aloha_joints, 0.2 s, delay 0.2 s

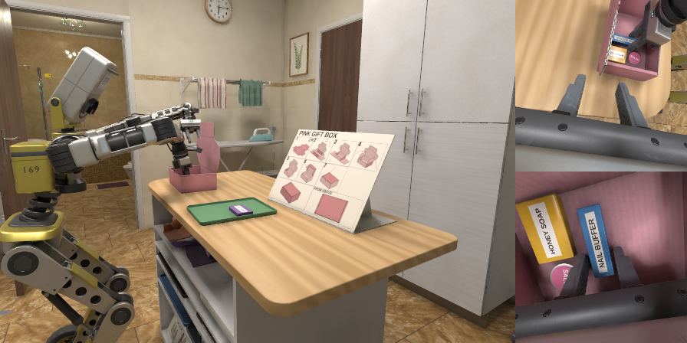R joints 105 4 -104 81 -86 77 76, 484 46 21, 22 0 -98, 1 -100 0, 35. L joints 108 35 -94 38 -45 99 -77, 573 250 193, 1 -65 -76, -100 -2 0, 43. Torso joints 283. Base. Camera 167 -1319 319, 43 88 -18, 90 -44 0
[1.882, 0.614, -1.634, 0.660, -0.793, 1.736, -1.345, 0.39, 1.826, 0.064, -1.810, 1.405, -1.499, 1.343, 1.323, 0.32, 0.283, 0.000, 0.000, 0.000]

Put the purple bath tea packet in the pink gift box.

[1.882, 0.614, -1.634, 0.660, -0.794, 1.736, -1.345, 0.39, 1.922, 0.085, -1.731, 1.391, -1.418, 1.445, 1.270, 0.42, 0.283, 0.000, 0.000, 0.000]
